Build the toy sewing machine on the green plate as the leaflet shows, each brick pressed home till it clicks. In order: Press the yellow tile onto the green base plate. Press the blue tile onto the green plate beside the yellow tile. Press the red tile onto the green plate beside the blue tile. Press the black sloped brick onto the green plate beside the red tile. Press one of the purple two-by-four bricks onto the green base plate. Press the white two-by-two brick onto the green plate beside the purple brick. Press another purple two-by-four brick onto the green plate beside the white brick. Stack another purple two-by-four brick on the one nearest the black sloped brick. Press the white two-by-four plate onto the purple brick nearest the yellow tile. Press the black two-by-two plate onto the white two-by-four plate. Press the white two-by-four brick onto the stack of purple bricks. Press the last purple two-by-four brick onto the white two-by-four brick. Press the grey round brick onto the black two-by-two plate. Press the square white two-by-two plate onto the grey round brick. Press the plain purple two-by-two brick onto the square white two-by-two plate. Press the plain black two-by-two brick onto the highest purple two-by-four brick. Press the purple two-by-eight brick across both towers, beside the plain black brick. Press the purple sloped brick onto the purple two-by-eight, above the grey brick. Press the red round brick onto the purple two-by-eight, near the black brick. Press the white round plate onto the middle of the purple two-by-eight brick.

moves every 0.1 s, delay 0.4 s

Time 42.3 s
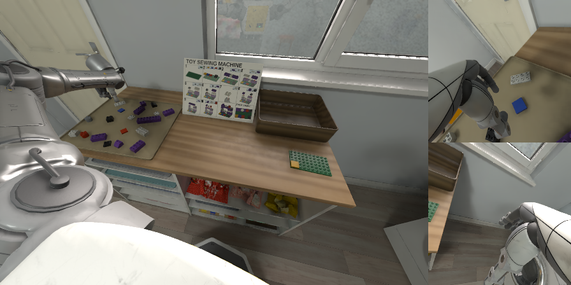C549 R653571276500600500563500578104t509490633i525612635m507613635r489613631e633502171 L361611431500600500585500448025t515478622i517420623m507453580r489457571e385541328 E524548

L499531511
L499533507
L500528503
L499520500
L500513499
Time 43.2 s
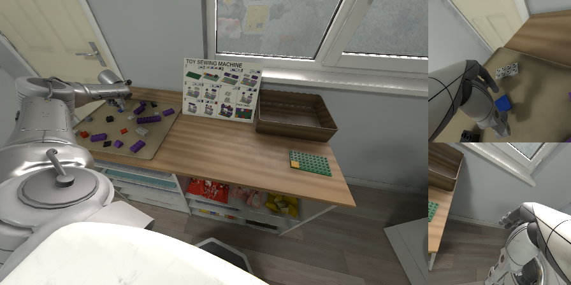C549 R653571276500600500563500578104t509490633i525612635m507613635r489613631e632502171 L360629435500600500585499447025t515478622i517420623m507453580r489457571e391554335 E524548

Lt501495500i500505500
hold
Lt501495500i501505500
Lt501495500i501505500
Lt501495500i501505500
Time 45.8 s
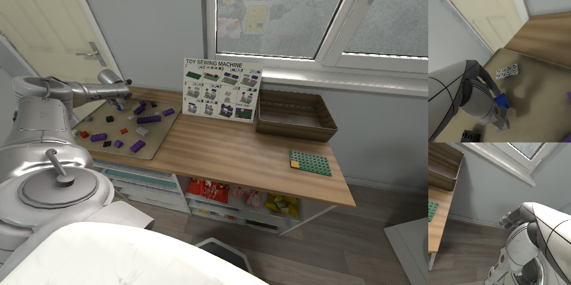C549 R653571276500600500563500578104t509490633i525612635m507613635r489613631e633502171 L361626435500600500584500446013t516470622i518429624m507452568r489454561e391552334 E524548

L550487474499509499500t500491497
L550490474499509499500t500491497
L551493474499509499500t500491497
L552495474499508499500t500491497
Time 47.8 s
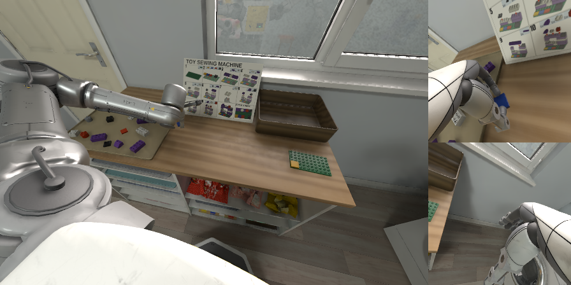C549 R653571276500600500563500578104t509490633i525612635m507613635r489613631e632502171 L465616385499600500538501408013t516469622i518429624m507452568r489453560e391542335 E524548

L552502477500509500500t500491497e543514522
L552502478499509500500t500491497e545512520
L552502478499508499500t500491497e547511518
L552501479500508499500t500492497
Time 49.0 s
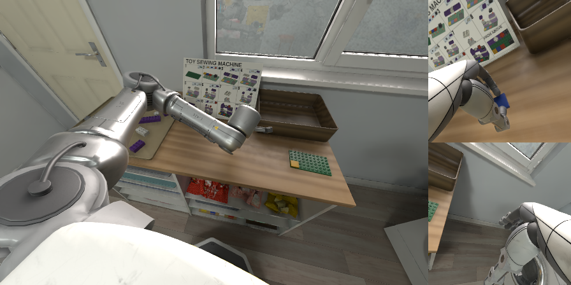C549 R653571276500600500563500578104t509490633i525612635m507613635r489613631e632502171 L531619358499600500502500400013t516469623i518429624m507452568r489453560e444559358 E524548

L552499480500509499500t500491497e547500491
L552499480500509499500t499491497e547501488
L552499481500508499500t499492497e547501485
L551500481500507499500t499492497e545501483
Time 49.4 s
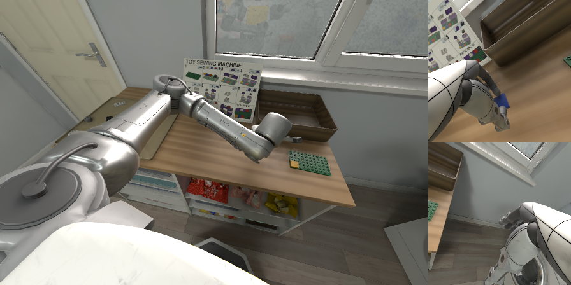C549 R652572276500600500563500578104t509490633i525612635m507613635r489613631e632502171 L554620349499600500489500401013t516469623i518429624m507452568r489453560e466561357 E524548

L549500481500506499500t499491497e543501481
L545502483t499491498e539502480
L539504486t499491498e534503480
L530509489t499491498
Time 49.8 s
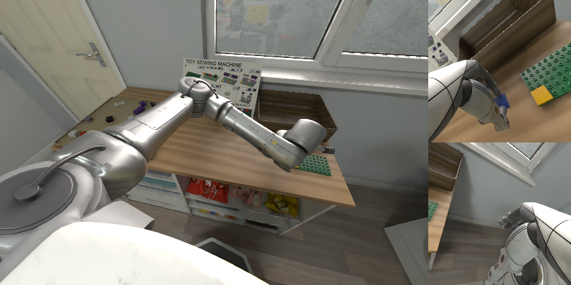C549 R652572276500600500563500578104t509490633i525612635m507613635r489613631e631502171 L576620341499600500477499403013t516470622i518429624m507452568r489453560e486561352 E524548

L521511492t499491497
L511511496t499491497
L504509498t499491497
L500505500t499491497
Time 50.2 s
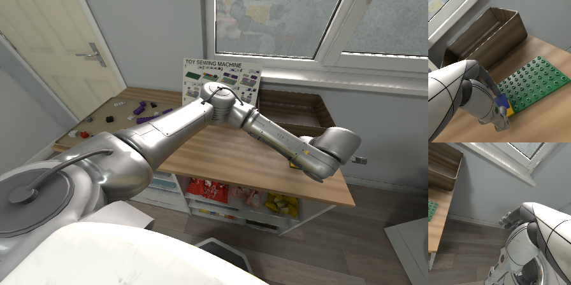C549 R652572276500600500563500578104t509490633i525612635m507613635r489613631e631502171 L594622334498600499473499404013t516469623i518429624m507452568r489453560e503561344 E524548

L499501500500501499500t499491497
Lt499491497
Lt499491497
Lt499491497
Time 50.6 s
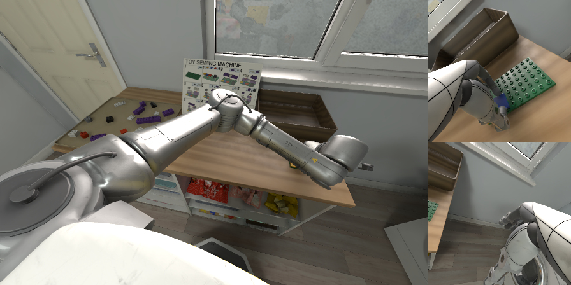C549 R652572276500600500563500578104t509490633i525612635m507613635r489613631e631502171 L599627333499600500473499404013t516469623i518429624m507452568r489453560e509564339 E524548

Lt499491497
Lt499492497
Lt499492497
L498499500t499491497
L497499500t499491498
Lt499491498
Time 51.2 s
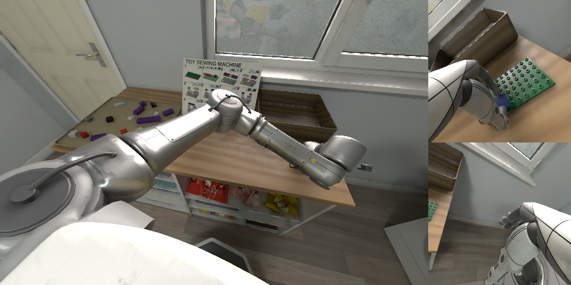C549 R652572276500600500563500578104t509490633i525612635m507613635r489613631e631502171 L599627333500600500473500404013t516469623i518429624m507452568r489453560e509565339 E524548

L498499500t499491497
Lt499491497
Lt499491497
L498500499500499498500t499491497
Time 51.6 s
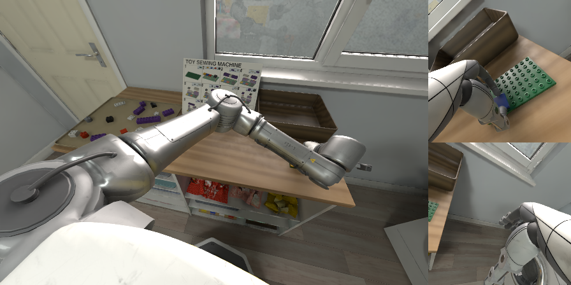C549 R652572276500600500563500578104t509490633i525612635m507613635r489613631e631502171 L599627333500600500473500404013t516469623i518429624m507452568r489453560e508565340 E524548

L497500499499498494500t499491497
L496501499498498494500t499491497
L497502500t499491497
L499505499500500499500t499492497
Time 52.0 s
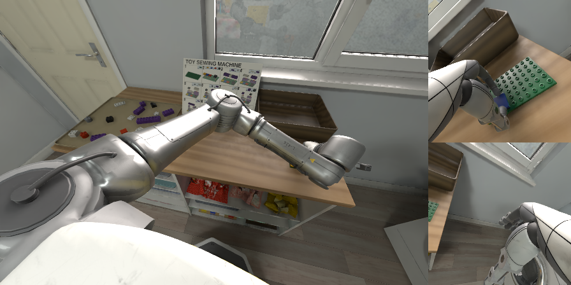C549 R652572276500600500563500578104t509490633i525612635m507613635r489613631e631502171 L599627333500600500473500404013t516469623i518429624m507452568r489453560e508565340 E524548

L499507499t499492497
L499506499t499496499i501504499
Lt500499500i500500501
Lt500500501i500499501
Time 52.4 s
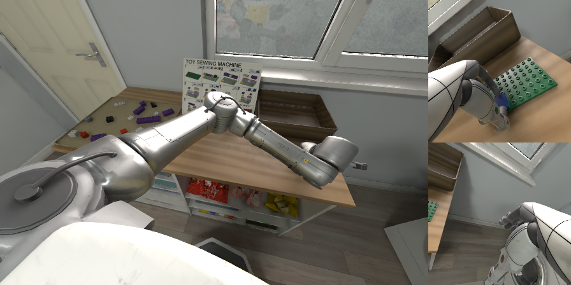C549 R652572276500600500563500578104t509490633i525612635m507613635r489613631e631502171 L599628333506600498475499403013t516469623i518429624m507452568r489453560e506567341 E524548

Lt500501500i500498500
hold
Lt500502500i500498500
Lt499503500i499496501
Lt500503500
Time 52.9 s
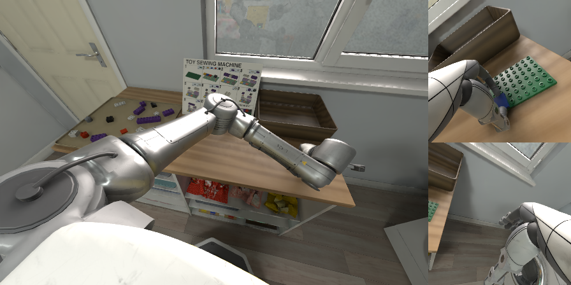C549 R652572276500600500563500578104t509490633i525612635m507613635r489613631e632502171 L599629333506600499475500403013t516470623i518429623m507452568r489453560e506569341 E524548

L499498499
L499496500
L499494500
L499491500i500501500m500501505r500502504
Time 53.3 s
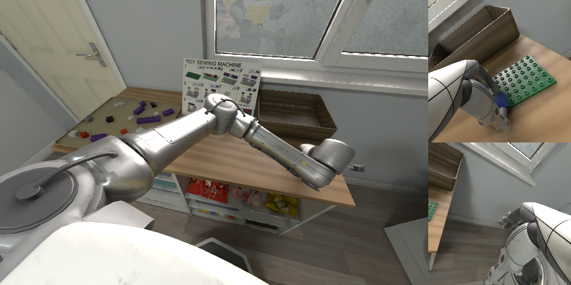C549 R652572276500600500563500578104t509490633i525612635m507613635r489613631e631502171 L599630333506600498475500403017t516472622i518426623m507452568r489453560e505569341 E524548

L499491499500500501500t501496500i501504500m500501512r501503512e503492500
L499495499501500502500t501493500i501507500
L499498499501500503500t502490500i501510500r500501507
L500499499502500504500t501495500i501505500
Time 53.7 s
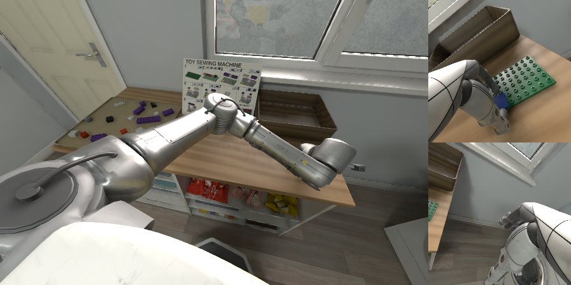C549 R652572276500600500563500578104t509490633i525612635m507613635r489613631e631502171 L599629333506600498475500403020t516474622i517424624m507452568r489453560e505568341 E524548

L500500500502500503500t501495500i501505500
L499502500501500502500t500497499i500503499
L498504500t500499500i500502500
L498506499t500499499i500502499
